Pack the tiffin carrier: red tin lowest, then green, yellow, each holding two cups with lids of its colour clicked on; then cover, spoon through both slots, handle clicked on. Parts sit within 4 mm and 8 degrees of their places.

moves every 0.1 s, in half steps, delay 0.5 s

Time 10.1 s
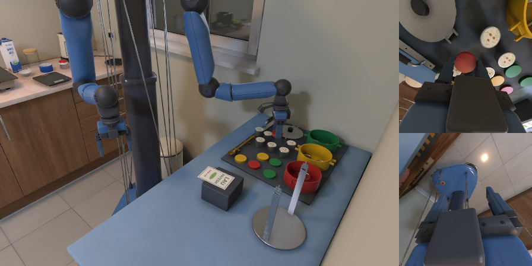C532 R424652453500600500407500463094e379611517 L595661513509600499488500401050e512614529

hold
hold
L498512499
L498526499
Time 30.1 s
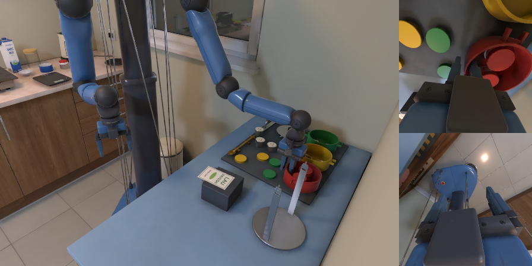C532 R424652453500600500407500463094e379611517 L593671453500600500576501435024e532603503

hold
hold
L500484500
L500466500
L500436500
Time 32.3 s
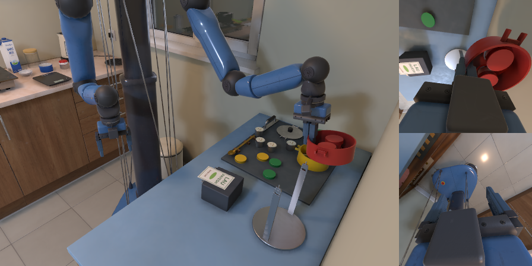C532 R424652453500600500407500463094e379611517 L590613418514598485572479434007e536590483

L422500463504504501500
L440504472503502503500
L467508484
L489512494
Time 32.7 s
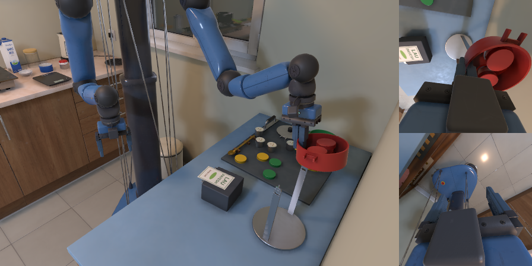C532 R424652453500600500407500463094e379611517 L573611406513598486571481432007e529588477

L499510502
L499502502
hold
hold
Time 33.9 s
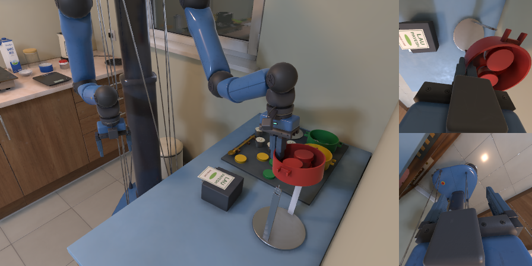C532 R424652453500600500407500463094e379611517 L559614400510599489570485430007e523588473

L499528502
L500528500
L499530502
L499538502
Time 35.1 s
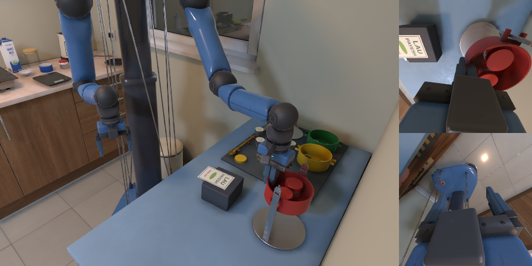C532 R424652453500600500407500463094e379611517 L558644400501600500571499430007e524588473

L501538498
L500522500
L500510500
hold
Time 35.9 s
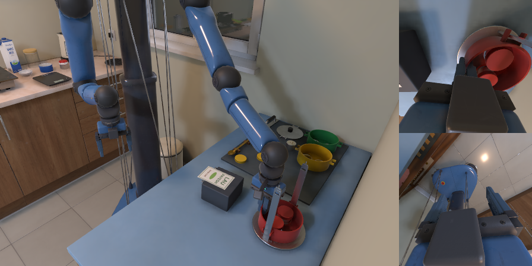C532 R424652453500600500407500463094e379611517 L558671401501600499571498430007e526581468

L500502500500500500500
hold
hold
hold
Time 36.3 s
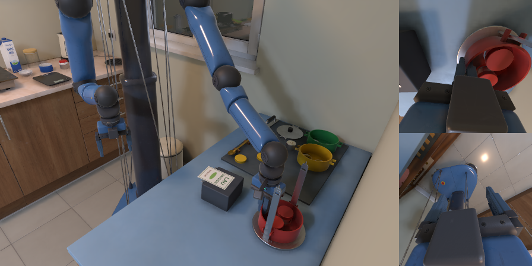C532 R424652453500600500407500463094e379611517 L558671401501600499571498429007e526581468

L500496500
L500484500
L500468500
L500456503
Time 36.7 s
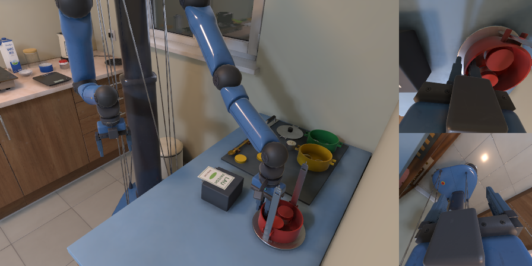C532 R424652453500600500407500463094e379611517 L558671401501600499571499429021e526580467

L501450506
L503462515500502500500
L507480523500506500504
L510492526501516498500
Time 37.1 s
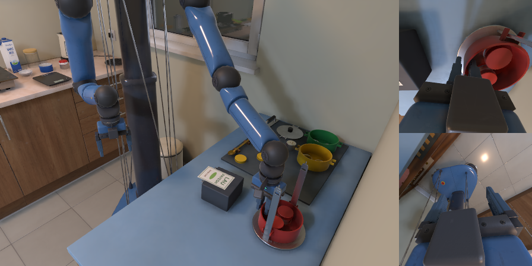C532 R424652453500600500407500463094e379611517 L558668401501600499571498429021e525583470

L510494523502524494508
L510498529501530493500
L512500536501534493512
L516500541501536493500
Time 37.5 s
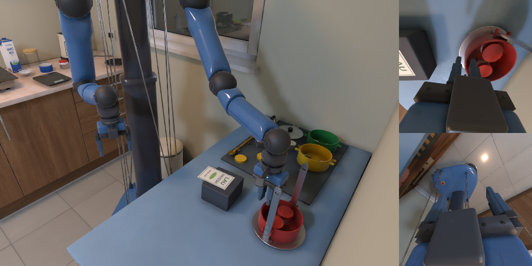C532 R424652453500600500407500463094e379611517 L559660404502600499569498428021e524590476

L516500544502536494516
L515502545502534494500
L516502544501534493504
L516502544502534491500
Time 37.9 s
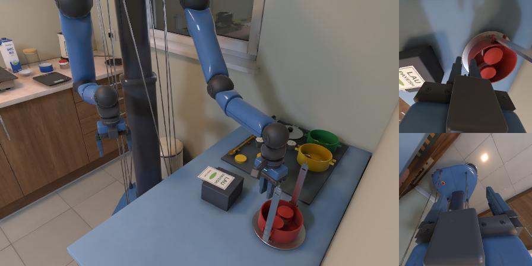C532 R424652453500600500407500463094e379611517 L562659410506600499552496415021e522596482

L515502545502536491504
L515502545501536493500
L518500545502534494504
L516500544502534494500
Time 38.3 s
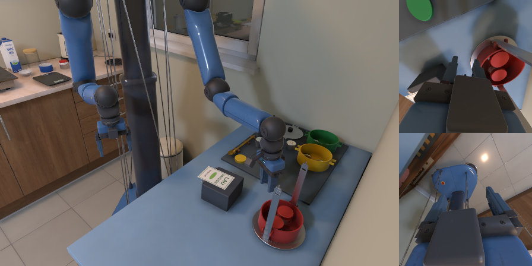C532 R424652453500600500407500463094e379611517 L565659420511599497527494404041e519602491

L515502545501534493504
L515502545501534493500
L516502544501536493504
L516502544502536491500
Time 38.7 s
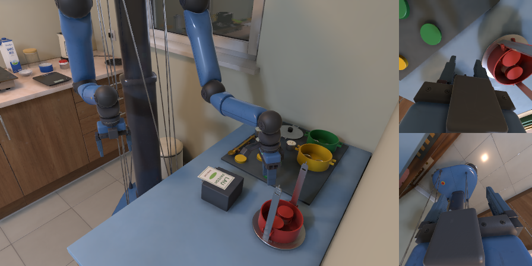C532 R424652453500600500407500463094e379611517 L568659430515599495500495400049e517607500

L515500543502534491504
L515500543502534494500
L513502538502532494500
L510502529501524496500
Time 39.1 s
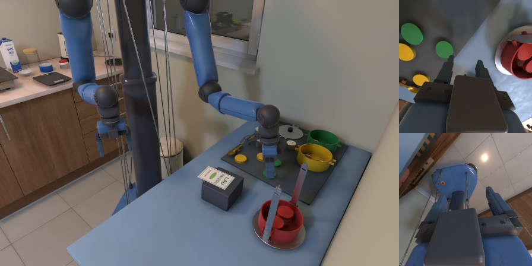C532 R424652453500600500407500463094e379611517 L572660440518598490473496404057e514611509

L508500519500514497500
L502500510
L500500503501502498500
hold
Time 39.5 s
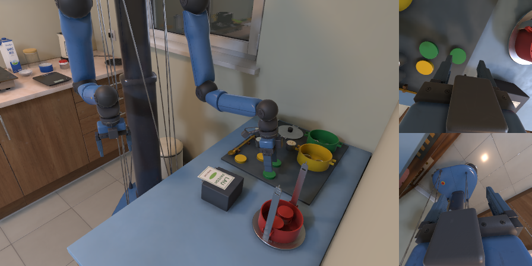C532 R424652453500600500407500463094e379611517 L575660449521597487449499414061e510613516

hold
R500500500 L500502500
R500510500e500510500 L500510500e500510500
R500526500e500526500 L500526500e500528500
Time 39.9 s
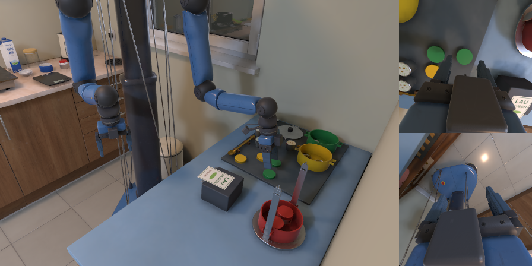C532 R424652453500600500407500463094e379611517 L576660451521597485443500418061e509613518

R500538500e500540500 L500538500e500540500
R500540500e500542500 L500540500e500542500
R500534500e500536500 L500532500e500536500
R500518500e500522500 L500518500e500522500
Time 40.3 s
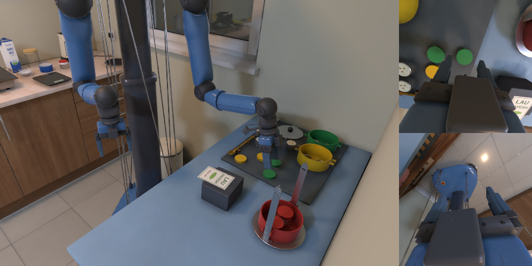C532 R424653453500600500407500463094e379611517 L576661451521597485443500418061e509614518

hold
hold
hold
hold
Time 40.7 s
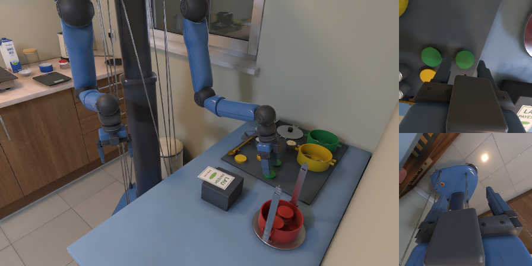C532 R424661453500600500407500463094e379620517 L576670451521597486443500418061e509622518

L499510502
L499518502499500502500
L499520502
L500516500
L499510502
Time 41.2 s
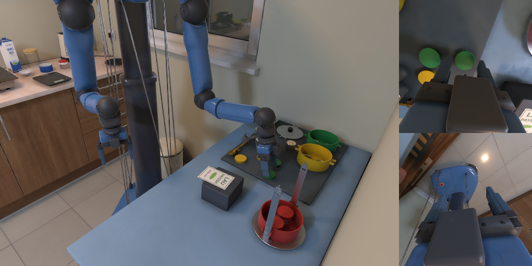C532 R424662453500600500407500463094e379621517 L576670451521597485443500418061e509623518

L500504500
hold
L500498500500500500480
hold
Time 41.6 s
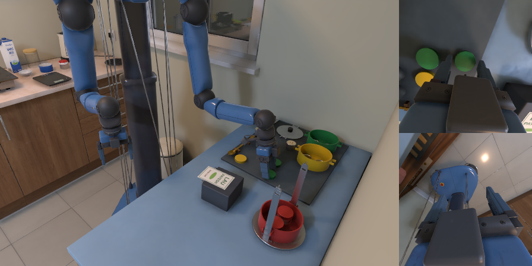C532 R424662453500600500407500463094e379621517 L576674451521597485443499418061e509623519

L500500500
hold
hold
hold
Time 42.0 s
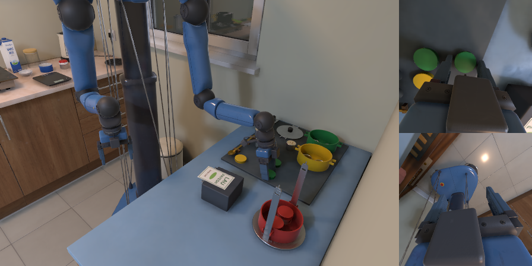C532 R424662453500600500407500463094e379621517 L575675451521597485443499418061e509623519

hold
hold
L500484500
L502466504
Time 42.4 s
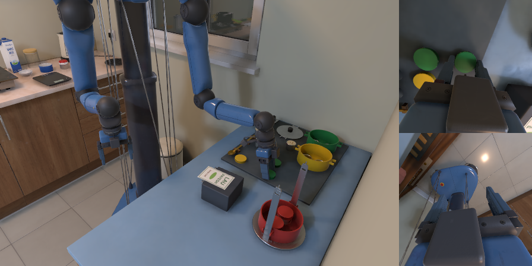C532 R424662453500600500407500463094e379621517 L575675451521597485443499418050e509623519

L502452520
L501446540
L502454568
L506466592
L505476602
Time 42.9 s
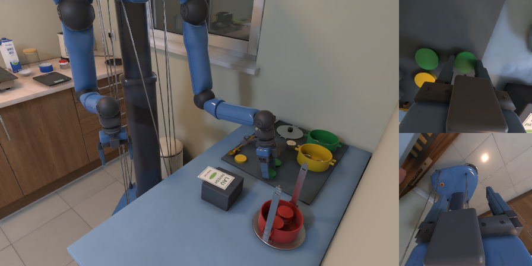C532 R424662453500600500407500463094e379621517 L576671452521597485443499418050e509623519

L506484605
L506492605
L507496603
L507498603
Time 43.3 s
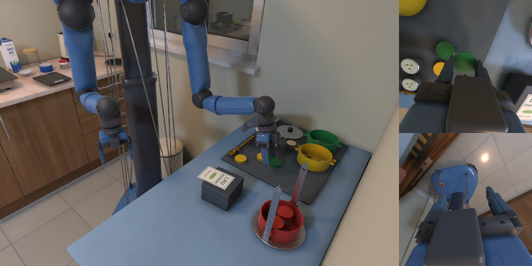C532 R424662453500600500407500463094e379621517 L576661466521597485443499418050e505625525

L506500605
L506502605
L506502605
L505500602
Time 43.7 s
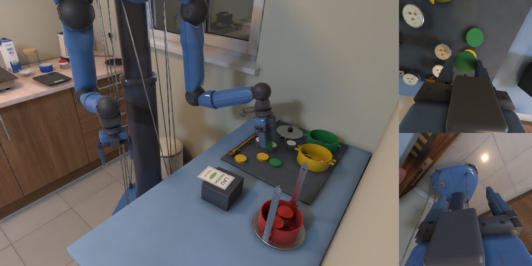C532 R424662453500600500407500463094e379621517 L577659488521597484443499418050e497625532

L506500595
L506502572
L504502547
L502500522
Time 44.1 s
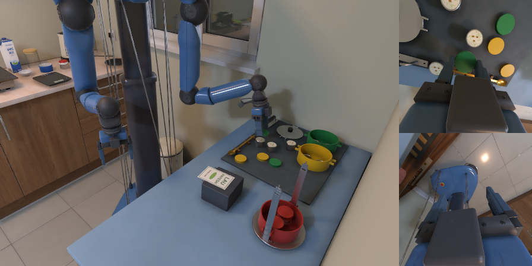C532 R424662453500600500407500463094e379621517 L578659511521597484443499418050e491625533

hold
hold
hold
L501512498
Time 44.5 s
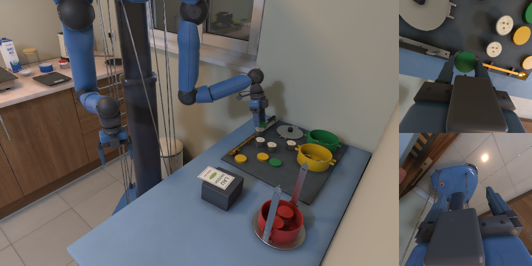C532 R424662453500600500407500463094e379621517 L579659527521597485443499418050e490625532

L501526498
L500532500
L500532500
L501530498
L501526498
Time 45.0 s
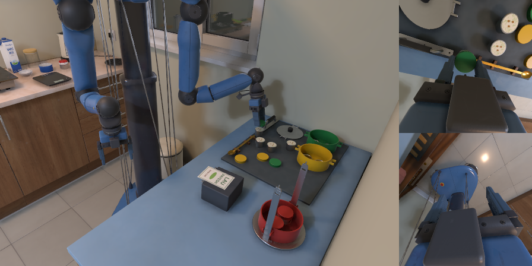C532 R424662453500600500407500463094e379621517 L579659528521597485443500418050e490625532

L501524498
L501524498
L500526500
L500520500
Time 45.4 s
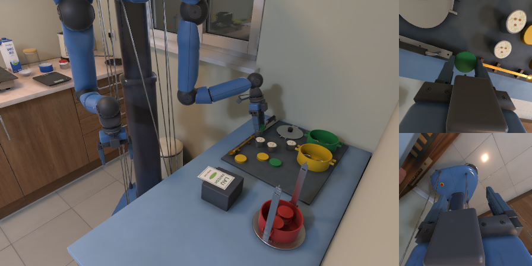C532 R424662453500600500407500463094e379621517 L579666528521597485443499418050e489625532

L500504500
L500482500
L500446500
L504418498
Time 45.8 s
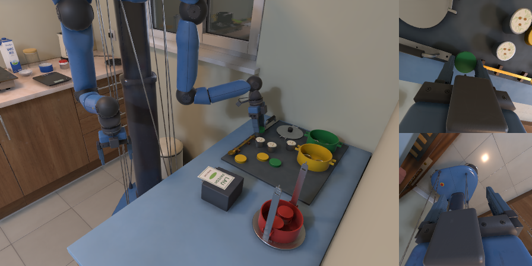C532 R423662453500600500407500463094e379621517 L579668528522596485443500418050e488625532

L519426492
L544448484
L574472475500500500500
L596492467
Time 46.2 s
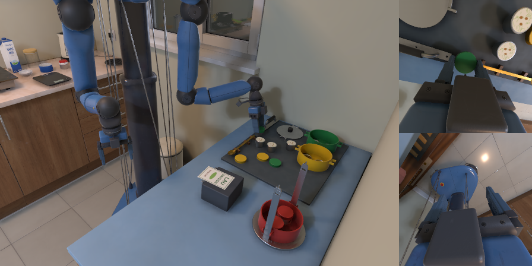C532 R424662453500600500407500463094e379621517 L580666528521597485443499418050e490625532

L603498465
L603498465
L600498465
L600498465
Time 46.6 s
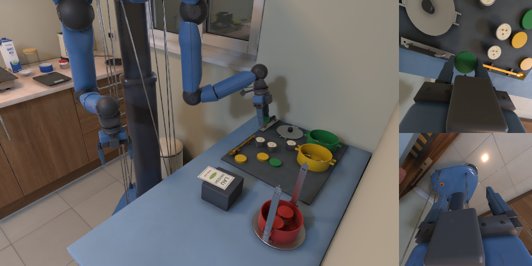C532 R423662453500600500407500463094e379621517 L586652525521597485443500418050e503625533

L602498466
L603500465
L603500465
L603498465
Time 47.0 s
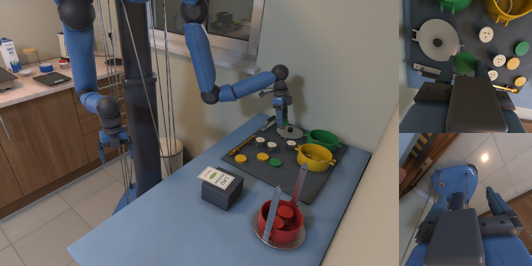C532 R424662453500600500407500463094e379621517 L609652518520597485443499418050e524621531

L600498465
L592498469
L569498478
L544498487
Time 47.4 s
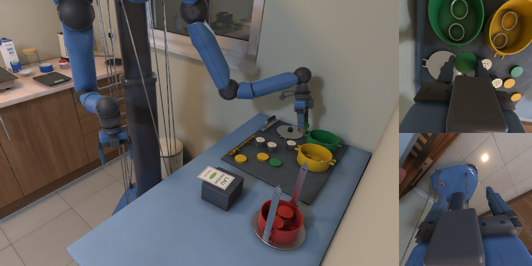C532 R424662453500600500407500463094e379621517 L631652510520597485443499418050e544611527

L521500493
hold
hold
hold
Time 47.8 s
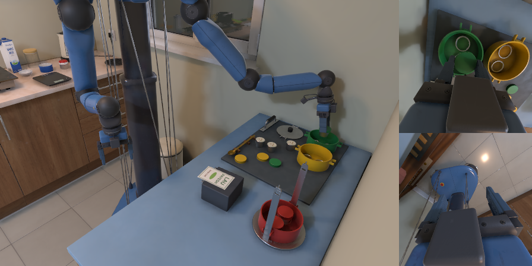C532 R424662453500600500407500463094e379621517 L652651503520597485443499418050e562596523

hold
L502510501
L502522501
L502538501
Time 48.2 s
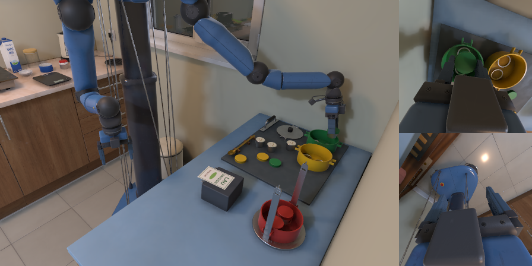C532 R424662453500600500407500463094e379621517 L656651502521597485443500418050e565593522

L500552500
L499550502
L499538502
L500526500
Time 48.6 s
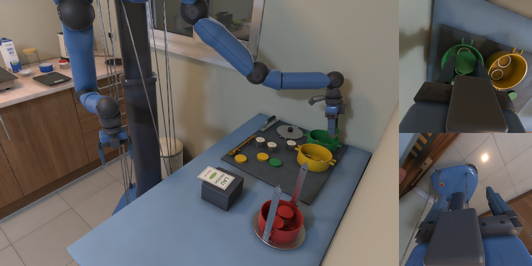C532 R424662453500600500407500463094e379621517 L656653502521597485443500418050e565593522

L500518500
L500508500
hold
hold
